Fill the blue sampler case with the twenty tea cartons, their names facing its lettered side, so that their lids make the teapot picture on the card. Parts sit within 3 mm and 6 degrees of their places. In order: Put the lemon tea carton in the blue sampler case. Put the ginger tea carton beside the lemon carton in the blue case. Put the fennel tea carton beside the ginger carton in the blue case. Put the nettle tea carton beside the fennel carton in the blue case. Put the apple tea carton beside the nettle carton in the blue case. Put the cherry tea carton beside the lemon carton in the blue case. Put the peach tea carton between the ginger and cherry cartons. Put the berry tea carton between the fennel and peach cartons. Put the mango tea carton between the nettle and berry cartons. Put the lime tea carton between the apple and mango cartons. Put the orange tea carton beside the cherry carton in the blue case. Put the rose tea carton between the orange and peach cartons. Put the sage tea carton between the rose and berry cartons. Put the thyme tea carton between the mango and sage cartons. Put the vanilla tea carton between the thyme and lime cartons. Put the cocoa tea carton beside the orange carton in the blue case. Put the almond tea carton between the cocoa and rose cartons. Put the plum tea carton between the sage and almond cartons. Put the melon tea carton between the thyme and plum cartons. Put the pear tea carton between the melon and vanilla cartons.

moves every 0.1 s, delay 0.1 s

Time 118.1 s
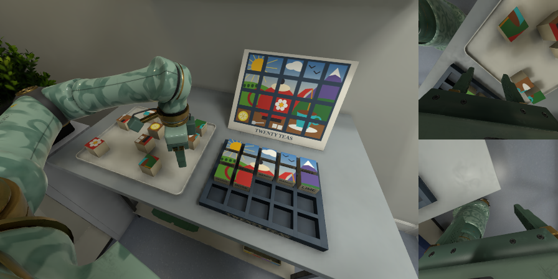C545 R595595246500600499587500451110e630544183 L476589328501600500474501597062e402548321 E530545

L437500517500479501500
L438500517500479501500
L439500517500479501500
L439499517501479500500
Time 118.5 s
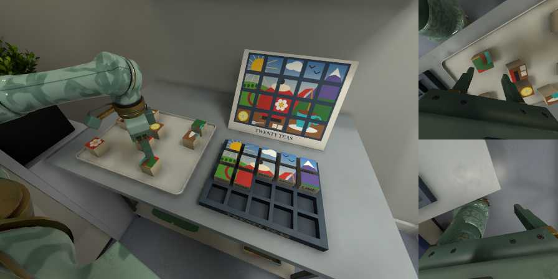C545 R595595246500600499587500451110e630544184 L449589336500600500444501583062e383536301 E530545

L438500517501479500500
L438502517500479501500
L440505516500480501500e491489475
L444506515500481501500
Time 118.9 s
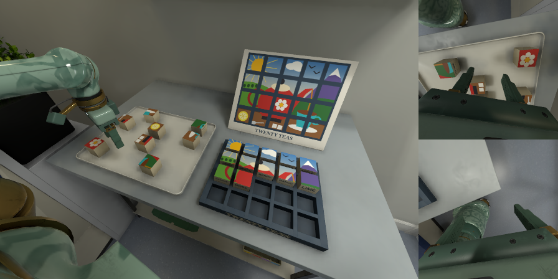C545 R595595246500600499587500451110e630544184 L422590343500600500421501561062e376527286 E530545

L455507512500484501500
L468507509501489501500
L483505505501494500500
L494503502
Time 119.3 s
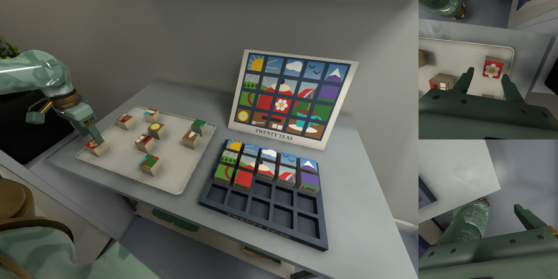C545 R595595246500600499587500451110e630544184 L405593348500600500410500544062e375526283 E530545

L499501500
hold
hold
L500504500
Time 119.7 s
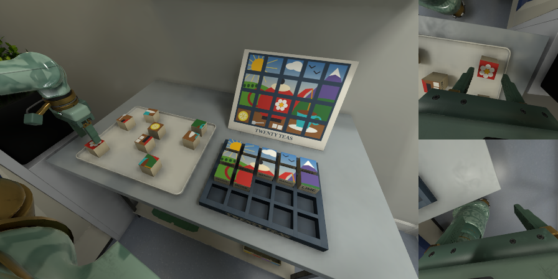C545 R595595246500600499587500451110e630544184 L403594348500600500410500543062e375526282 E530545

L500510500
L500518500
L500523499
L499519499
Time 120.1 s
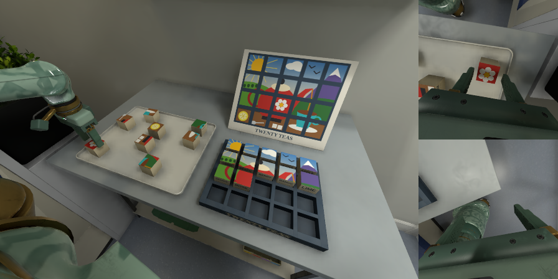C545 R595595246500600499587500451110e630544184 L403601348500600500410500543062e375527284 E530545

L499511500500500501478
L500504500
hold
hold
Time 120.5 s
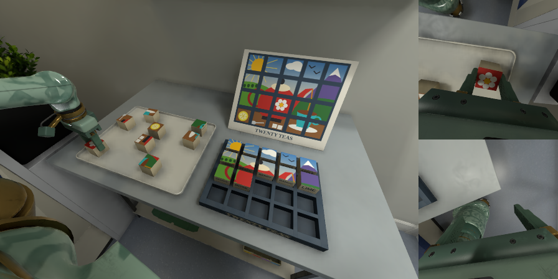C545 R595595246500600499587500451110e630544184 L403604348500600500410500543044e376528285 E530545

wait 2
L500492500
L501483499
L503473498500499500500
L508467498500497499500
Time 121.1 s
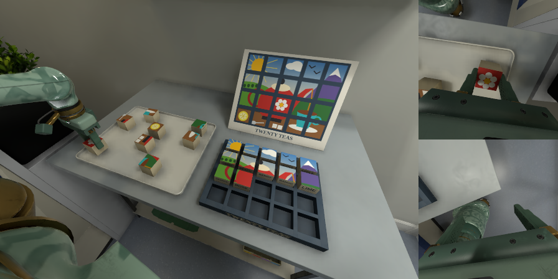C545 R595595246500600499587500451110e630544184 L404599348500600500409500542045e375526283 E530545

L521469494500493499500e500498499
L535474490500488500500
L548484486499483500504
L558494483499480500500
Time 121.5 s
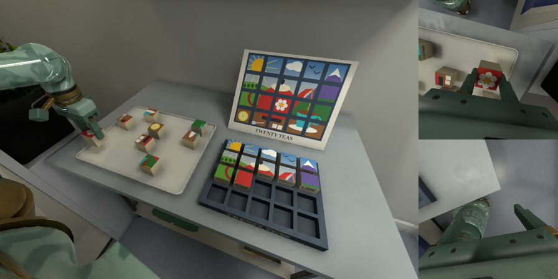C545 R595595246500600499587500451110e630544184 L415587345500600501404500529045e376525285 E530545

L562499482499479500500
L562500481500479499500
L562500481500478499500
L562500482499478500500
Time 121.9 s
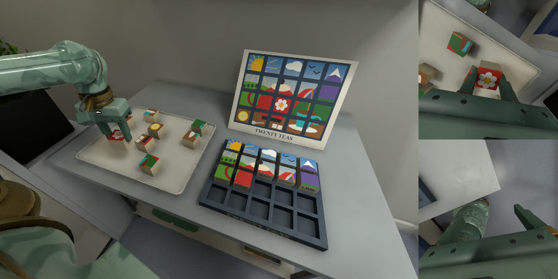C545 R595595246500600499587500451110e630544184 L442586337500600501400500497044e382534300 E530545

L563501482499478500500e541547551
L563501482500478500500
L562499482500478500500
L562499482500478499500
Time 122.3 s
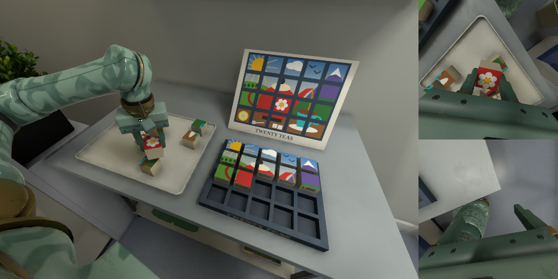C545 R595594246500600499587500451110e630544183 L466586331499600500405499469044e397548317 E530545

L562499482500478499500
L561500481500478499500
L561500481500478499500
L562500482500478499500e565495514
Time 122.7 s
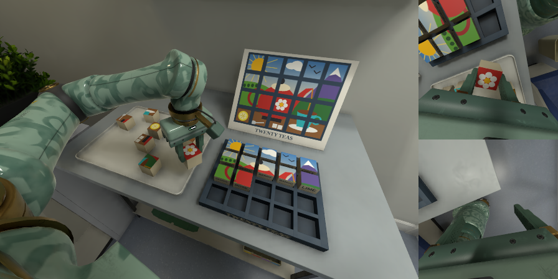C545 R595594246500600499587500451110e630544184 L496586322499600500423500437044e431549335 E530545

L562500482500478499500e565495507
L561500482500478499500e563494501
L559500482500478499500e559494496
L555501484500480498500
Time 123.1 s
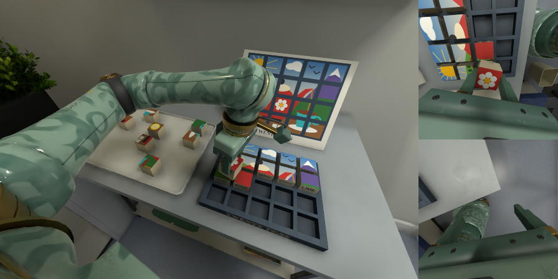C545 R595595246500600499587500451110e630544184 L524586315498600501447500415044e460546336 E530545

L542503488500485498500
L527505492499489498500
L514507496
L504508499
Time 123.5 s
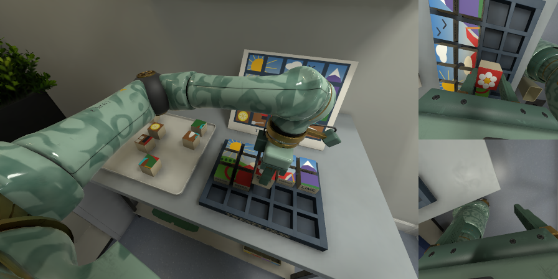C545 R595595246500600499587500451110e630544184 L539587310499600501464500407044e472544334 E530545

L500506500500499500500
L499503500500499500500
L500501500
hold
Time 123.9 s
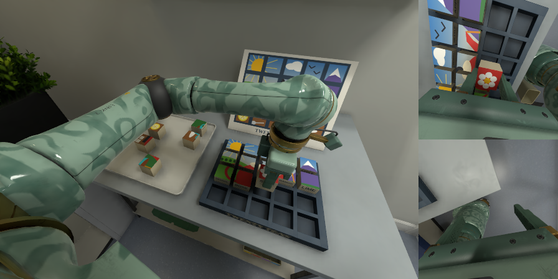C545 R595595246500600499587500451110e630544184 L540590310500600500466500406044e473547333 E530545

hold
hold
L500506499
L501512499
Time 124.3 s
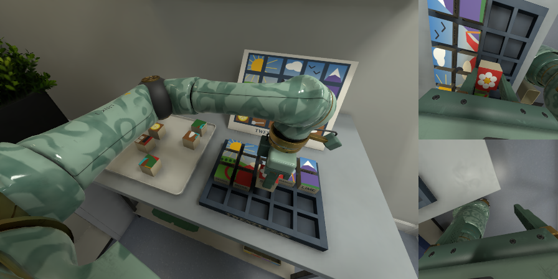C545 R595595246500600499587500451110e630544184 L541591310500600500466500406044e473547333 E530545

L501515499500501500500
L501516500
L500514500e499515498
L499512499
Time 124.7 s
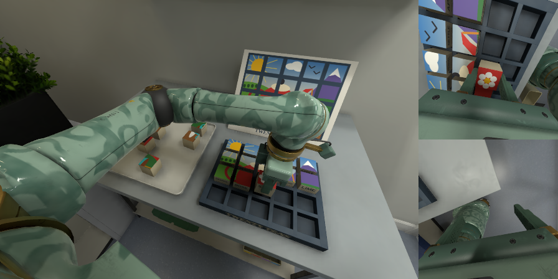C545 R595595246500600499587500451110e630544184 L541598310500600500465500406044e473553332 E530545

L499511499
L500510499
L500508499
L500506500500500500510
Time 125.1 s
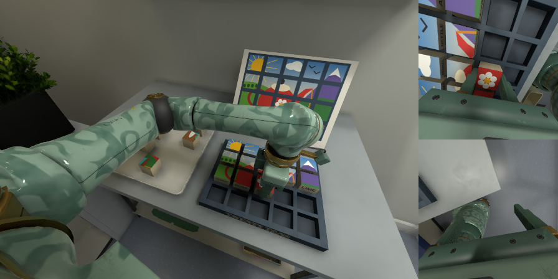C545 R595595246500600499587500451110e630544184 L541602310500600500465500406044e472557331 E530545

L499504500500500500504
hold
L500500500
hold
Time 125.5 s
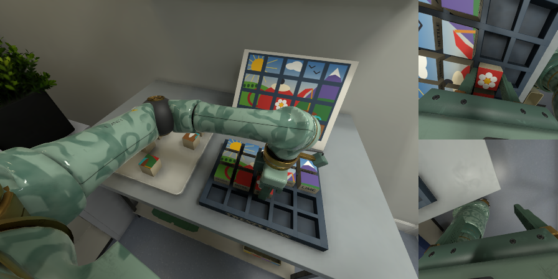C545 R595595246500600499587500451110e630544184 L541604310500600500465500406048e472558331 E530545

hold
hold
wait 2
L500491499
L499482500
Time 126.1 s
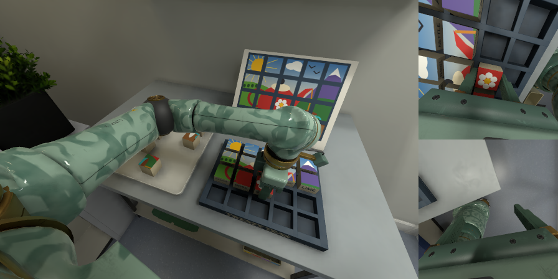C545 R595595246500600499587500451110e630544184 L541602310500600500465500406048e473556331 E530545

L497473501
L493470501500500500514
L480476504e483485508
L465485508
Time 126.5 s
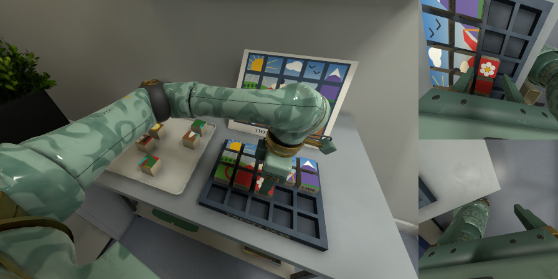C545 R595595246500600499587500451110e630544184 L536591311500600500465500406062e469548334 E530545

L451494512500501500500
L442498514
L437500514e434502502
L436500515499501501500e432504495
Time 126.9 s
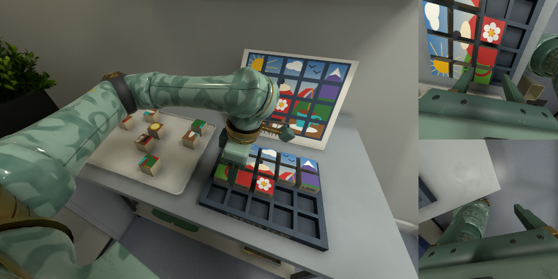C545 R595594246500600499587500451110e630544183 L513589316501600501464501407062e444547337 E530545

L436500515e431502488
L436501515500501501500
L436502515500501501500
L436503515500501501500
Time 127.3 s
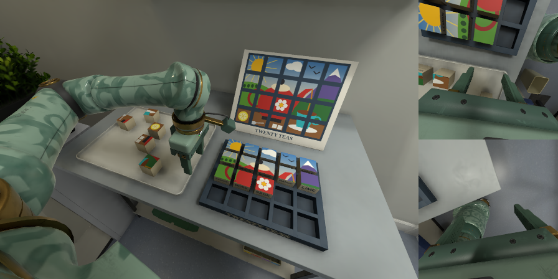C545 R595595246500600499587500451110e630544184 L485590323501600500463501407062e414547329 E530545

L437506514500501501500
L441508513500501501500
L452508511500501501500
L465508508
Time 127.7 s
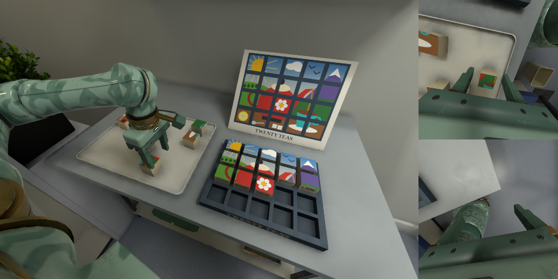C545 R595595246500600499587500451110e630544184 L463592328501600500461500408062e394544315 E530545

L481506505
L493503501500500501500
L498501500
hold
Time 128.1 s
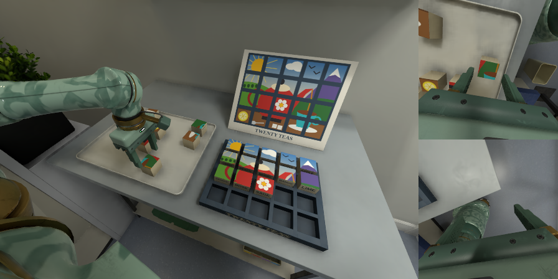C545 R595595246500600499587500451110e630544184 L456594329500600500461500408062e387540307 E530545

hold
hold
L500504500
L500509500
L500516499
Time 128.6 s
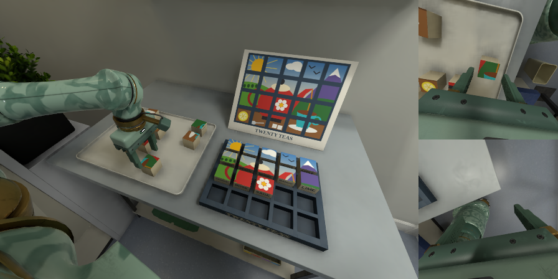C545 R595595246500600499587500451110e630544184 L456597330500600500461500408062e387541307 E530545

L500521499
L500517499
L500509500500500500478
L500503500
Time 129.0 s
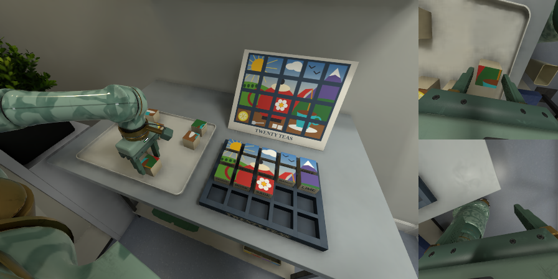C545 R595595246500600499587500451110e630544184 L456604329500600500461500408048e387542307 E530545

hold
hold
L500492500
L501483500
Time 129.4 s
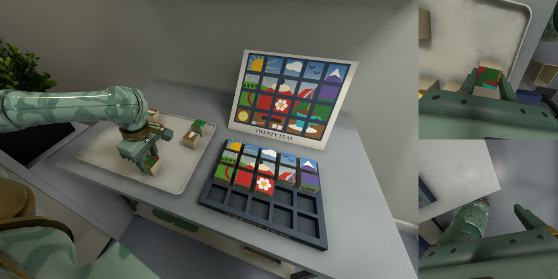C545 R595595246500600499587500451110e630544184 L456602329500600500461500408045e387542307 E530545

L503475499501499500500
L508469497500497500500
L521469494500490500500
L536475491500483500500
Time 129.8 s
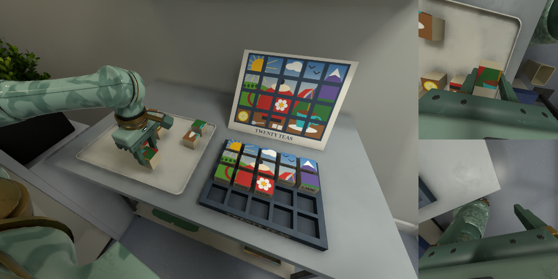C545 R595595246500600499587500451110e631544184 L460590328500600501468501405045e390542311 E530545

L551485487499477500500
L560494484499472500500
L563498484500470500500
L564499483500470500500
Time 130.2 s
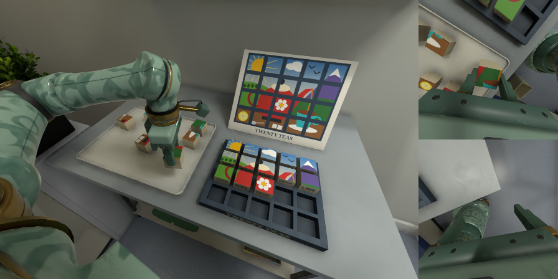C545 R595595246500600499587500451110e630544184 L485586322499600500508500400045e414545329 E530545

L564499483500470499500
L564500483500470499500
L564500483501470499500
L564499483501470499500
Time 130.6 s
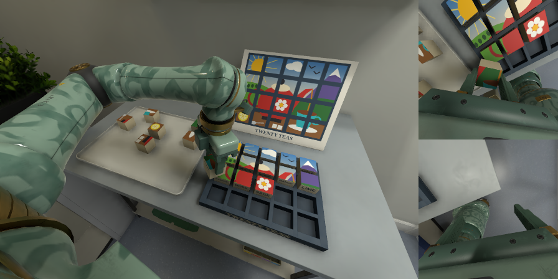C545 R595595246500600499587500451110e630544184 L513586315498600500551501414045e445540337 E530545

L564499483500469498500e564490496
L563500483500470498500e561493490
L561501484500471498500e558492485
L557500485500473498500e552492482
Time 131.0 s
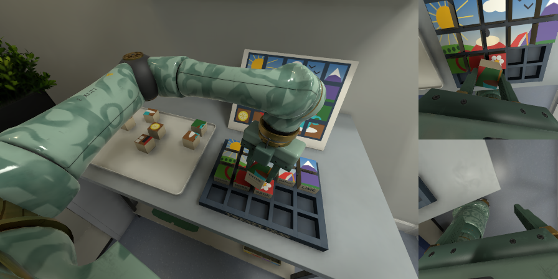C545 R595595246500600499587500451110e630544184 L540586308498600500584501445045e473535333 E530545

L544503488500479498500e539497484
L529506493501486498500e524501488
L514507497500493498500
L504507499500498499500
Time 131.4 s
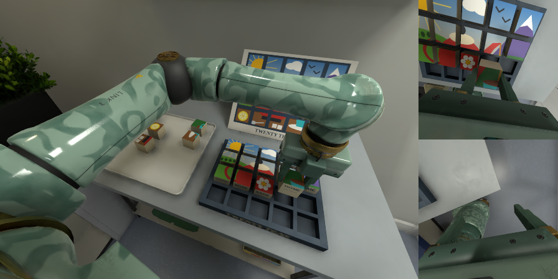C545 R595595246500600499587500451110e630544184 L554588305500600500594500465045e486534328 E530545

L501506500
L500503500
hold
L499500500
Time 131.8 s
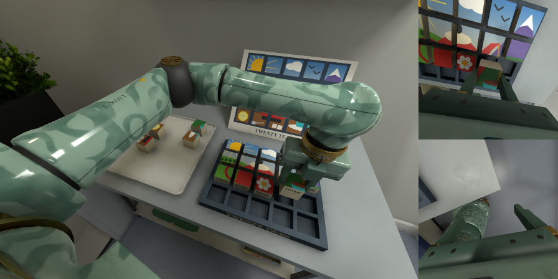C545 R595595246500600499587500451110e630544184 L554590305500600500594500465045e486535328 E530545

hold
L500500500
L500500500
L499505499
L499510499500499500500
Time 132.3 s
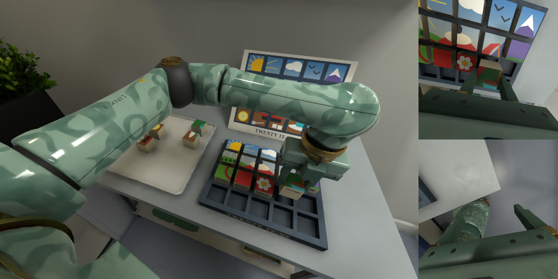C545 R595595246500600499587500451110e630544184 L554591305500600500594500465045e486536328 E530545

L499513499
L499514499
L499514499
L499512499
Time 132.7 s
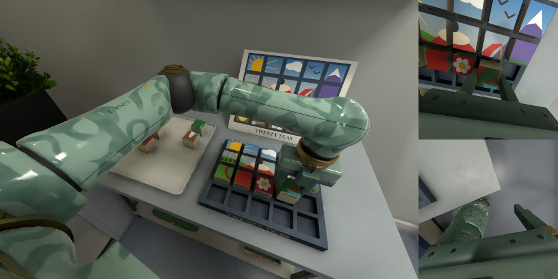C545 R595595246500600499587500451110e630544184 L554597305500600500594500466045e486540328 E530545

L500511500
L500510500
L500508499
L500506499500500500510
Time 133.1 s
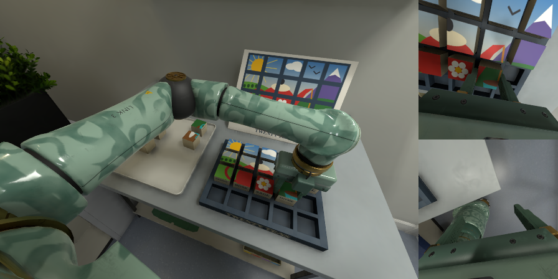C545 R595595246500600499587500451110e630544184 L554602305500600500594500466045e486543328 E530545

L500503500500500500504
hold
L499500500
hold
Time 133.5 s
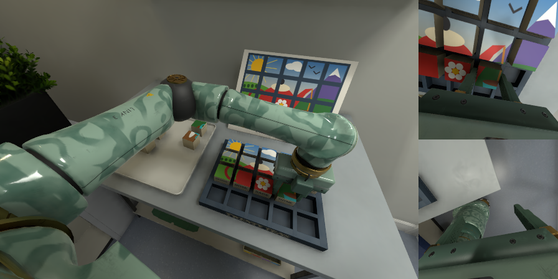C545 R595595246500600499587500451110e630544184 L554603305500600500594500466049e486544328 E530545

hold
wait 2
L500491500
L500482500
L498475501
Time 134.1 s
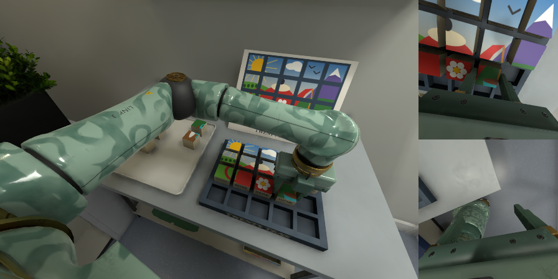C545 R595595246500600499587500451110e630544184 L554599305500600500594500466049e486541328 E530545

L495472504500500500513e496484503
L487477514500501500500
L478486524
L470493535500501500500
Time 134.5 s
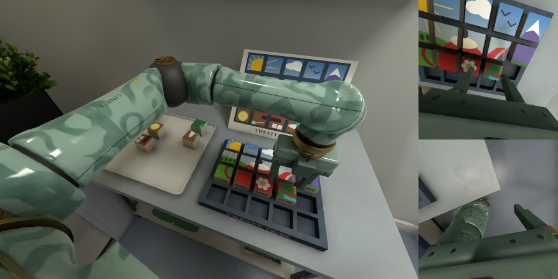C545 R595595246500600499587500451110e630544184 L549590311500600500594500465062e479535331 E530545

L464498541500502500500
L461500544500502501500e457508512
L461500545500502501500
L461500544500502501500
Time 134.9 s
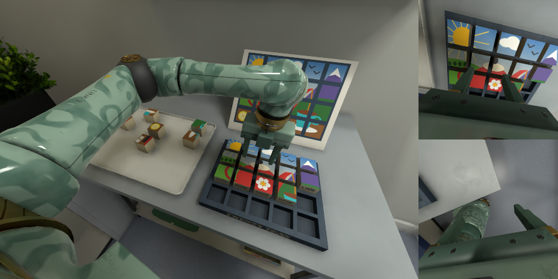C545 R595595246500600499587500451110e630544184 L534589327500600500593500463062e465537336 E530545

L461500545500502500500
L461500545500502500500
L461500544500502501500
L461500544500502501500
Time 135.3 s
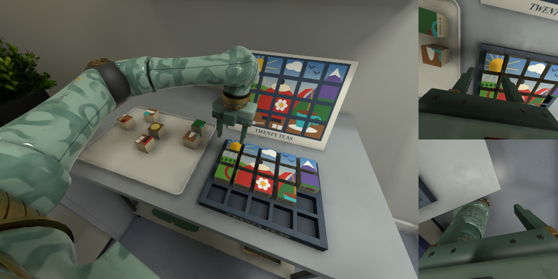C545 R595595246500600499587500451110e630544184 L515589350500600500591500460062e444540337 E530545

L461502544501502500500
L462505544501502500500
L464507542e484511497
L471507533500501500500
